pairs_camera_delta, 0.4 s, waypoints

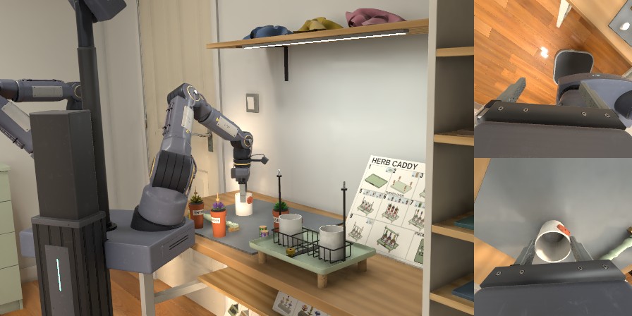R 26 151 2011, 4 98 17, -9 17 -98, 67. L -562 -15 1859, 4 99 17, 92 3 -39, 110. Base. Camera 564, -4 -99 -17

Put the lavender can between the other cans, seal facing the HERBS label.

R: position x=+1 y=-2 z=+0 rotation rx=-0.2 ry=+0.0 rz=+0.0 grip=-7 | L: position x=+0 y=+0 z=+0 rotation rx=+0.1 ry=+0.0 rz=+0.1
